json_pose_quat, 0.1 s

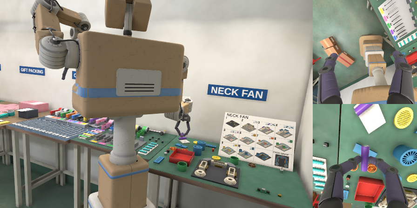R 264 -561 90, 0 0 -100, -69 -72 0, 12, tips 0 -15 145, 0 14 145. L 396 114 457, 0 0 -100, 0 -100 0, 126, tips 0 75 146, 0 -74 147. Base. Camera -834 378 558, 83 -53 -18, -53 -85 7
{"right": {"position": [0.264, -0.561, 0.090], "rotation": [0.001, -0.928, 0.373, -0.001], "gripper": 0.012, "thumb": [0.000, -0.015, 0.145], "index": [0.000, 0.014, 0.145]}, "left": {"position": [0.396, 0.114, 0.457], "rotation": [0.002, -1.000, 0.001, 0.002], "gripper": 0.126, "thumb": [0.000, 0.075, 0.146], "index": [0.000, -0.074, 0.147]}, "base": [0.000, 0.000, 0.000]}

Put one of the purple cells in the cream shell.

{"right": {"position": [0.258, -0.558, 0.093], "rotation": [0.001, -0.928, 0.373, -0.005], "gripper": 0.000, "thumb": [0.000, 0.000, 0.139], "index": [0.000, -0.007, 0.136]}, "left": {"position": [0.387, 0.118, 0.459], "rotation": [0.000, -1.000, 0.000, -0.002]}, "base": [-0.030, 0.019, -0.059]}
